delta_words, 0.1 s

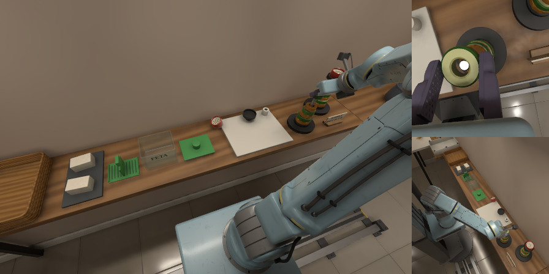R 433 401 537, -13 82 56, 97 -1 24, 39. Base. Camera 573, 0 78 63, 100 0 0

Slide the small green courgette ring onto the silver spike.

R right 1 down 20 close 1
